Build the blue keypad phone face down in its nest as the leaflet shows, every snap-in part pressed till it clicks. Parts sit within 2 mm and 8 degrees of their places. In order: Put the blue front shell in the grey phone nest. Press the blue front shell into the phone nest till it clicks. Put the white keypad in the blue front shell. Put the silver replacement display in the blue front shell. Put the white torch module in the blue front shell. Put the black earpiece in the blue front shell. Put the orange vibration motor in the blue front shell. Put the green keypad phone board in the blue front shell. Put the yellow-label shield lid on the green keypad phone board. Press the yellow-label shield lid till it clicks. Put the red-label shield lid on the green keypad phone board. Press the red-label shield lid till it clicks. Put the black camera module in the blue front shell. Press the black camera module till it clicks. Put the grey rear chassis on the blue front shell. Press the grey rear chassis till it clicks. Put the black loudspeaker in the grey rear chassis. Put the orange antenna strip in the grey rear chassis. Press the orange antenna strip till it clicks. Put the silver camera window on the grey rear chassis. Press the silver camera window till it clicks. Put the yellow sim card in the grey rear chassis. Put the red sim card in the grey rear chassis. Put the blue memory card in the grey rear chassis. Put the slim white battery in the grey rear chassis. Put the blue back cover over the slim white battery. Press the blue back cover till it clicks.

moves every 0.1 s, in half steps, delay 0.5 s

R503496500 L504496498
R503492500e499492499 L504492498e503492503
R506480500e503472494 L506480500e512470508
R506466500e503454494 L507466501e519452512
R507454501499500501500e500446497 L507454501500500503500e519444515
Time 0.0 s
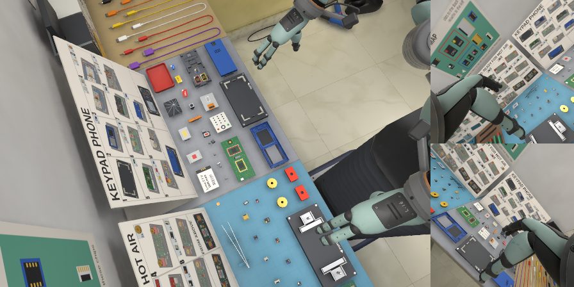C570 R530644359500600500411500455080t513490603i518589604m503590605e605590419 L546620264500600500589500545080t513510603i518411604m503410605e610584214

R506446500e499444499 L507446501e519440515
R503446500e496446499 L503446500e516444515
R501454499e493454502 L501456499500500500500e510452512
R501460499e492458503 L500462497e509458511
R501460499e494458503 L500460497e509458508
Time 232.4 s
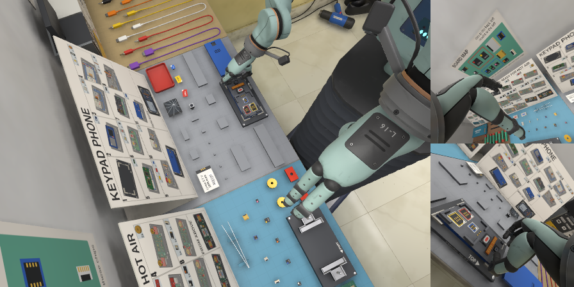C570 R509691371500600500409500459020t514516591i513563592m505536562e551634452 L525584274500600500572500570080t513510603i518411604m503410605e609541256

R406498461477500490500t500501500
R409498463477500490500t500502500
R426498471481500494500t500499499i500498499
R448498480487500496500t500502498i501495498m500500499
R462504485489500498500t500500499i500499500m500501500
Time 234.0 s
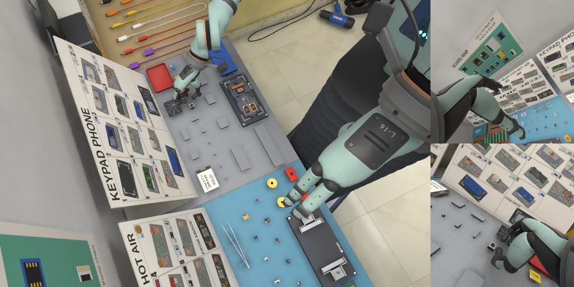C570 R474694357513595472409500459007t514525590i515554592m505536563e526632440 L525584274500600500572500570080t513510603i518411604m503410605e610541256

R503500500
R503500500
R503498500
hold
Rt500502500i500497500
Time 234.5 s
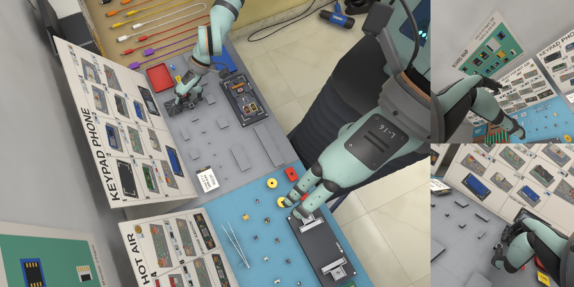C570 R475697354513595472409500459007t514525590i515554592m505536563e527635438 L525584273500600500572500570080t513510603i518411604m503410605e609541256

Rt500505500i500495500
hold
Ri501495500
Rt500497500i500499500
Rt500498499i500498499m500500498
Rt500501499i500498499
Rt501501499m500500498
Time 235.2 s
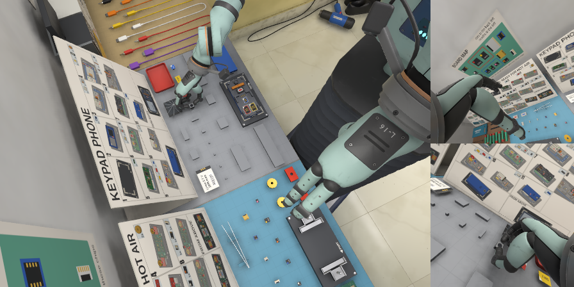C570 R475698354513595472409500459004t514527590i515552592m505536563e527635438 L525584273500600500572500570080t513510603i518411604m503410605e609541256

Rm500500498
Ri500498499
hold
Rt500502500
R503488500
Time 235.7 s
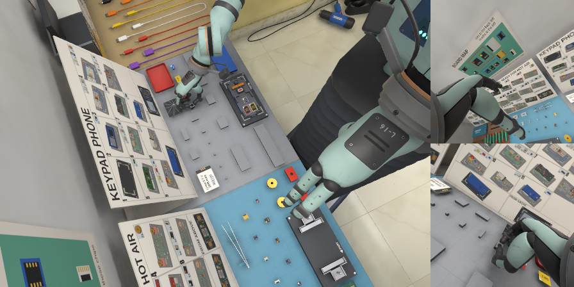C570 R475698354513595472409500459003t514527590i515549592m505536561e527635438 L525584273500600500572500570080t513510603i518411604m503410605e609541256

R503480500
R503474500
R504470501
R513472506
R525476512
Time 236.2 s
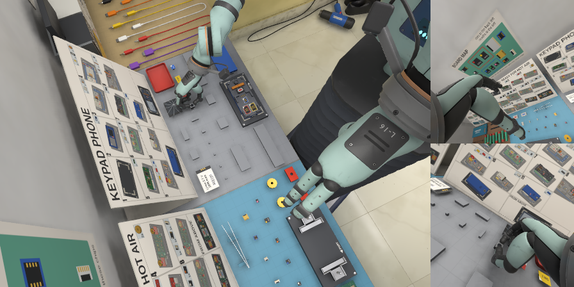C570 R475697354513595472409500459003t515527590i515548592m505536559e527635438 L525584274500600500572500570080t513510603i518411604m503410605e609541256

R532482515
R536490520
R542494522
R548496525
R557498530
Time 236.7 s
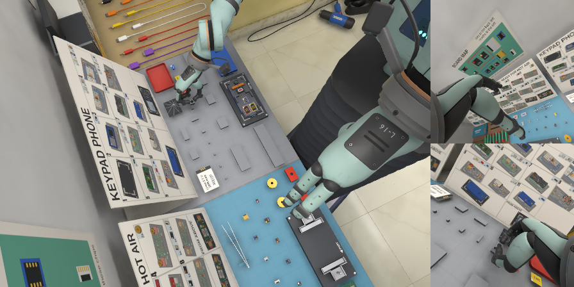C570 R476692355513595472409500459003t515527591i515548592m505536559e527632440 L525584273500600500572500570080t513510603i518411604m503410605e610541256

R562498532
R562498532
R558498531
R548498525
R539500519500500500500
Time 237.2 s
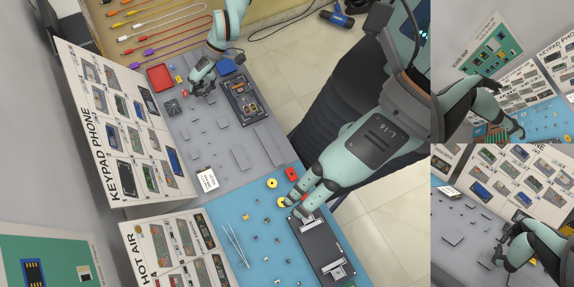C570 R487689360513595472409500459003t515527591i515548592m505536559e534630447 L525584274500600500572500570080t513510603i518411604m503410605e609541256

R535502518e530490514
R533506517e527492511
R525510512e522500506
R513512506e513506501
R506508503e504504498
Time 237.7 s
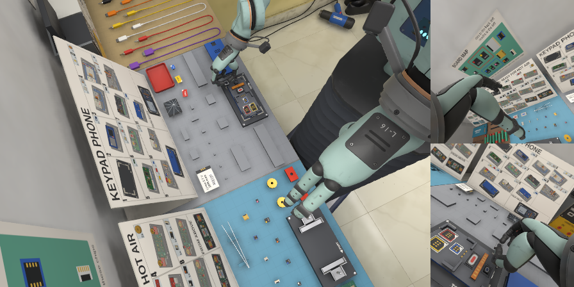C570 R502689369512595472409500459003t515527591i515548592m505536559e548627455 L525584274500600500572500570080t513510603i518411604m503410605e609541256

hold
hold
hold
R501500499498498496500
R500502500495496493500
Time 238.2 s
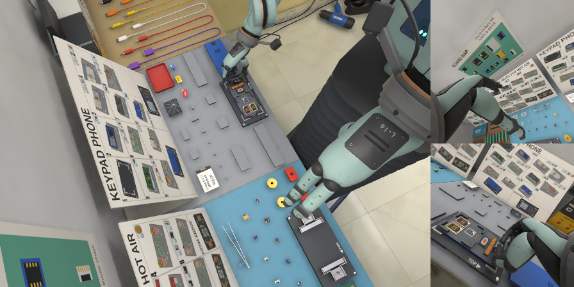C570 R509692372513595472409500459003t515527591i515548592m505536559e555627458 L525584274500600500572500570080t513510603i518411604m503410605e609541256

R499502501497498494500
R500502500i500499500
Rt500501500
Rt500499500i500501500
Rt500498500
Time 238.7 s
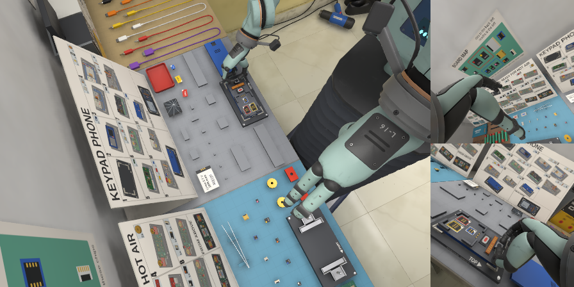C570 R509693372515595471409501458003t515527591i515548592m505536559e554626458 L525584273500600500572500570080t513510603i518411604m503410605e609541256

Rt500497500i500503500
Ri499505500m500500501
Rt500499500m500500502
hold
R501496501m500500502
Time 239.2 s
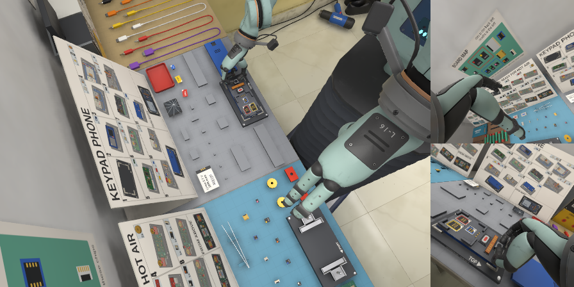C570 R508694372517594470410503458003t515527591i515549592m505536559e552625458 L525584273500600500572500570080t513510603i518411604m503410605e609541256

R502492504
R499486507
R496486510
R496488513
hold
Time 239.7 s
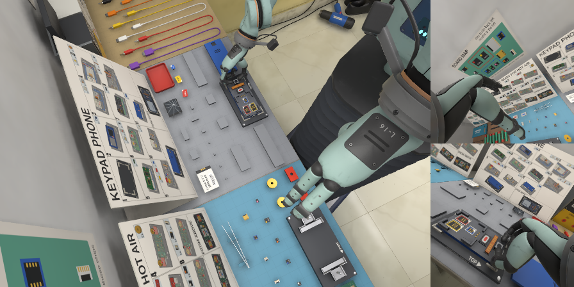C570 R508694372517594470410503458008t515524591i515554592m505536561e552625458 L525584274500600500572500570080t513510603i518411604m503410605e609541256

hold
hold
R504498498509500505500t500505500i501495500
R507498495519500512500
R509500490529500516500i501495500
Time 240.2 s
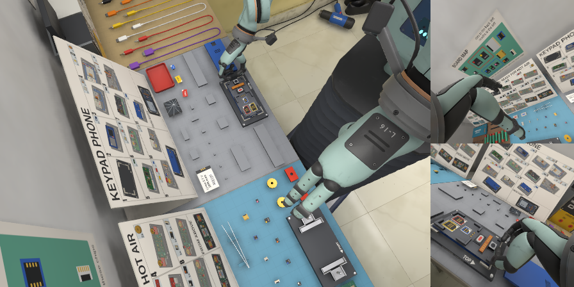C570 R507692375517594470410503457008t515524591i515554592m505536562e551622459 L525584274500600500572500570080t513510603i518411604m503410605e609541256

R511500485535502521500i500495500
R511498488529502518500i500495500
R507498493522500512500t500502500i501495500
R504502496512500505500t500504500i501496499
R504504498t500504500
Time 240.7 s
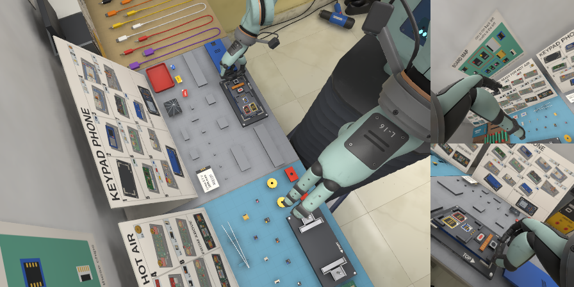C570 R508692374511597480409502458002t515528591i515550592m505536562e552624458 L525584274500600500572500570080t513510603i518411604m503410605e609541256

R503506500t500504500
R501508501t500505500
R501510501t500502499i500498499
R501512501t501504497i501495497m500500498
R501516501t501507496i501492496m500500497
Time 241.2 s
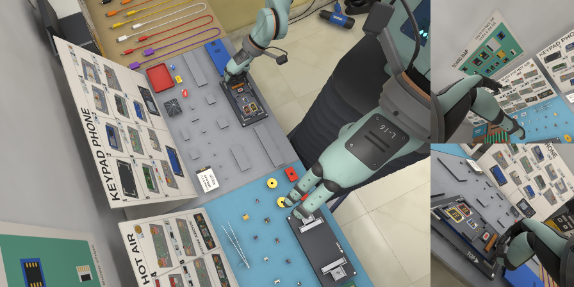C570 R509693373500600500409500459000t515532591i516543592m505536562e554636452 L525584273500600500572500570080t513510603i518411604m503410605e609541256

R501516501i501492496
R501518501m500500497
R501520501
Rm500500497
hold
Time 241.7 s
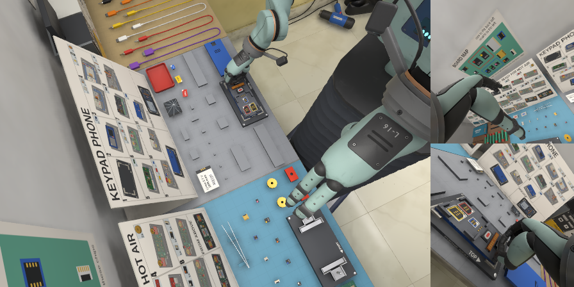C570 R509694373500600499409500459000t515534589i517542590m505536561e555636452 L525584273500600500572500570080t513510603i518411604m503410605e609541256

R500510503m500500497
R501502501e496498502
R501494501t501505499i500496499m500500501e494494503
R500486503t501500500i499502500m500500505
R498478509t501496501i499508501m500500507
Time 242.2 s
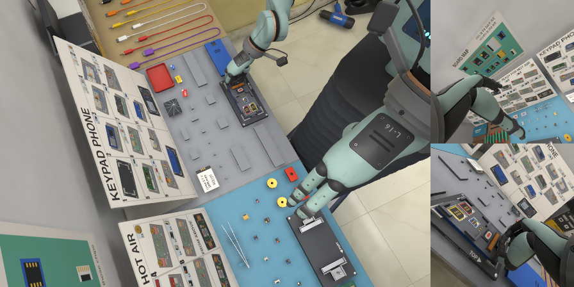C570 R509695373499600499409499459000t514534588i517542589m505536557e555636452 L526584273500600500572500570080t513510603i518411604m503410605e609541256

R499474513t501495501
R502482507t500496501m500500502
R501494501501500501500m500500501
hold
hold
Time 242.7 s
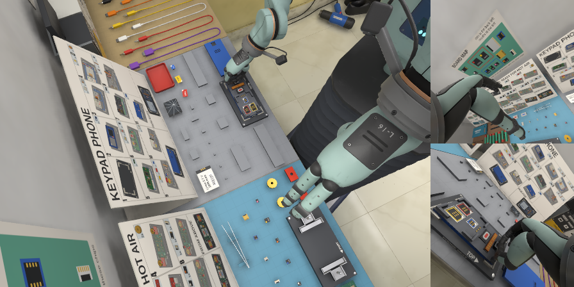C570 R508693373500600500409500459000t514533590i516544591m506536558e554635452 L525584274500600500572500570080t513510603i518411604m503410605e609541256

R501496501e492492503
Re461466508
Re430444506
R503498500e415434498
Re415432490
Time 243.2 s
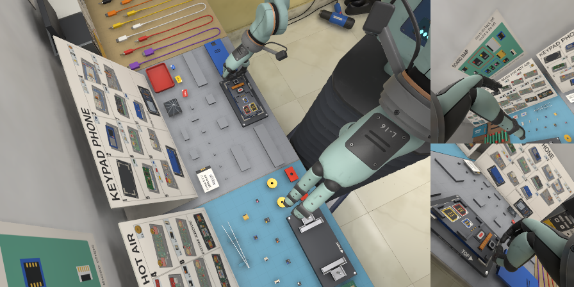C570 R508690375500600500409500459001t515529591i515550591m506536562e553633454 L525584273500600500572500570080t513510603i518411604m503410605e609541256

Re420434481
Re428440475
Re435446471
Re442450469
R497496500499494499500t500496500i499504500e453452471
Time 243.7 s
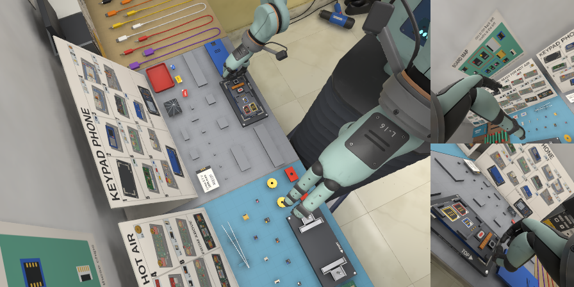C570 R508691375499600500409500459001t515529591i515550591m506536562e540623454 L525584274500600500572500570080t513510603i518411604m503410605e609541256

R483498501499482499500t500491500i499509500e469454480
R469502501497466497500
R452504502496448496500
R438504503496434496500t499498500
R432504503495428493500
